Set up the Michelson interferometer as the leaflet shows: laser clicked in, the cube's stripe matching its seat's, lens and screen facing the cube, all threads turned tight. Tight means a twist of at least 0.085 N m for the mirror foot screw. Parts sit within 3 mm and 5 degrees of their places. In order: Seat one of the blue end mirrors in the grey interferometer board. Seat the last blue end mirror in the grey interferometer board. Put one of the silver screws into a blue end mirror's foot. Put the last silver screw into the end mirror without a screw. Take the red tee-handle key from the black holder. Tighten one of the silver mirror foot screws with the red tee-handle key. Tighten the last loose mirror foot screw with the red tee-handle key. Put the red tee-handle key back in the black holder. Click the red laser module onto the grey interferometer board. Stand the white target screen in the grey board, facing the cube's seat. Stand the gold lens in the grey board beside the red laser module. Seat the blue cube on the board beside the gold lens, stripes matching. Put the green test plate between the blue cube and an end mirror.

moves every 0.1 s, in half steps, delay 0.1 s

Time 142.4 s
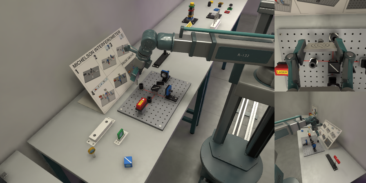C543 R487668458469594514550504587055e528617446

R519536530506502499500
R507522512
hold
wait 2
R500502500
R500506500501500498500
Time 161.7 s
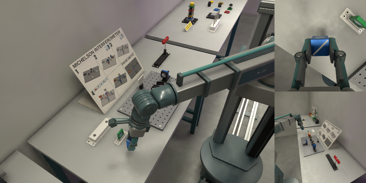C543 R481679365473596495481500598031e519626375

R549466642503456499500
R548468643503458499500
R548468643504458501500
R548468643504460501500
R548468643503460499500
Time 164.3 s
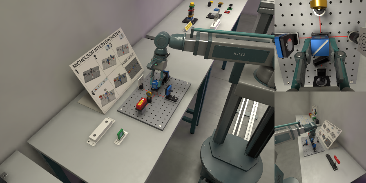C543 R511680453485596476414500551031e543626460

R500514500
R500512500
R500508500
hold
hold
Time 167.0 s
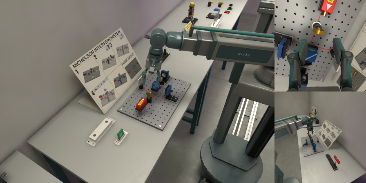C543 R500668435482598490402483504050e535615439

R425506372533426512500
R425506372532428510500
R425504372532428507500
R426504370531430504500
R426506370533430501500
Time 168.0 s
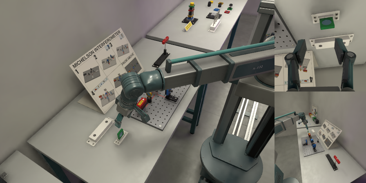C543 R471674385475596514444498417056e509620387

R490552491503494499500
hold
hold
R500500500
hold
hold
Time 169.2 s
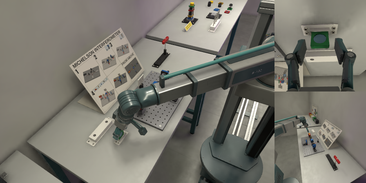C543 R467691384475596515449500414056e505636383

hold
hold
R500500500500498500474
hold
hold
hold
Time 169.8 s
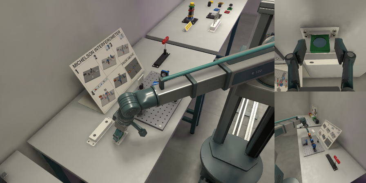C543 R467692384475596515449500414054e505636383

hold
hold
hold
R500500500500500500493
R500500500500500500504
hold
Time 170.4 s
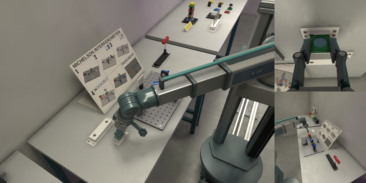C543 R467692384475596515449500414035e505636383

hold
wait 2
R500472500
R500442500
R502416504498502499500
R506408509497504501500
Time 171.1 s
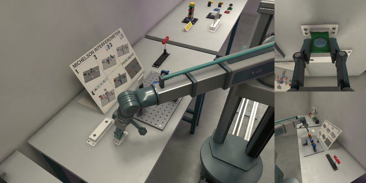C543 R467688384475596515449500414035e505633383

R514406522493510500500
R525408538489516502500
R540422563481526504500
R554440587475534505500
R565460604469542506500
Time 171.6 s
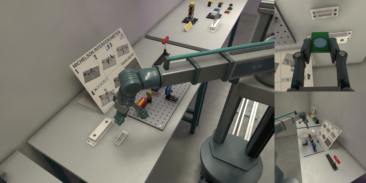C543 R472667391475596510440492420035e512614395

R573474614468548508500
R575484621472552505500
R577488622478552504500
R576488624486550500500
R577488625493550496500
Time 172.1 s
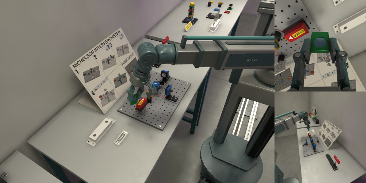C543 R486662413472596499419476446035e526611417

R577488625502548489500
R579488626510548485500
R579486626518548481500
R579490626525548478500
R575502621526548476500
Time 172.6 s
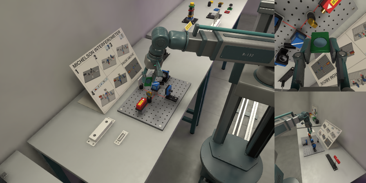C543 R503660440480598509404482479035e539609435

R571520613526546476500
R555550590521538480500
R540574563516528484500
R523584535511516491500
R509578516
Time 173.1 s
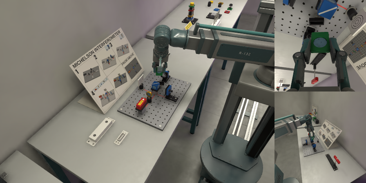C543 R517666462500596527400498508035e541614444

R502552504
R500526500
hold
hold
R500500500
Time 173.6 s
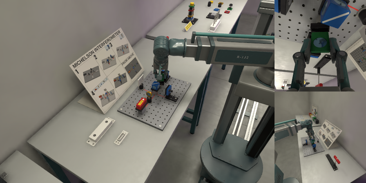C543 R518676464503595530401500511035e541623444

hold
R500502500498500499500
R500506500
R499510502497498501500
R499514502
R500514500
R500514500
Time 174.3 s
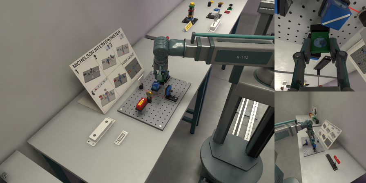C543 R518678464503596529400500510035e541625445

R500514500
R500514500
R500514500
R500514500
hold
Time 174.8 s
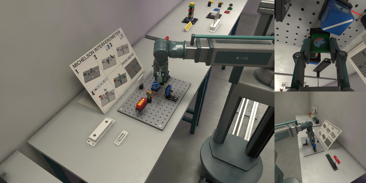C543 R518681464503596529400500510035e541627445

hold
R500500500
hold
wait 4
R500500500498500499515
hold
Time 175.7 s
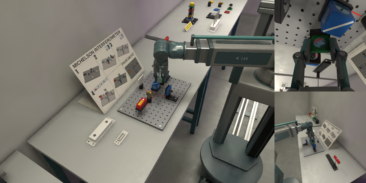C543 R518682464503596529400500510035e541627445

hold
hold
hold
hold
hold
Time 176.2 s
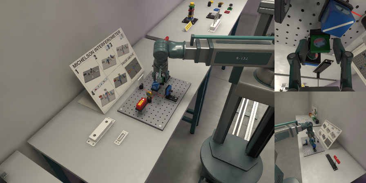C543 R518682464503596528400500510050e541627445

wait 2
R500478500
R501454498500500500507
R507426486497502505500
R512410475491504513532
R507392483478508529500
R496380499468510544536
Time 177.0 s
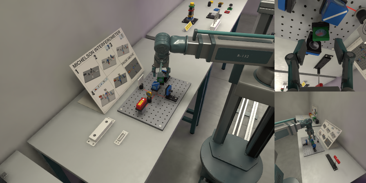C543 R519671462501597526401498511060e543619444

R488386514466510547500
R487404515472508541500
R491440510483506525500
hold
hold
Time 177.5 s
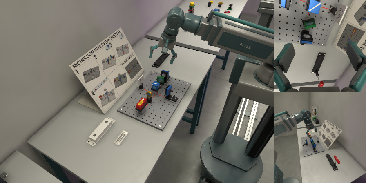C543 R517649463474596507406473520096e555602454

R500498500499500502500
R500500500
hold
hold
hold
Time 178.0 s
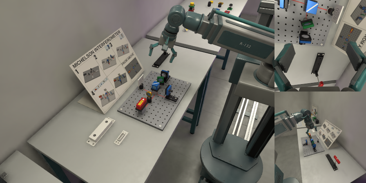C543 R517648463473596506406472520096e556601454

hold
hold
hold
hold
hold
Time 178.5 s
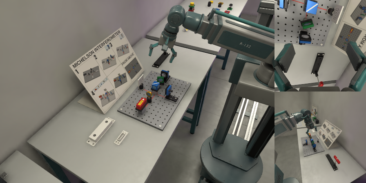C543 R517648463473596506406472520096e556601454

hold
hold
hold
hold
hold
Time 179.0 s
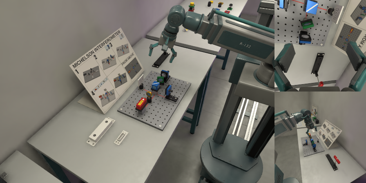C543 R517648463473596506406472520096e556601454

done
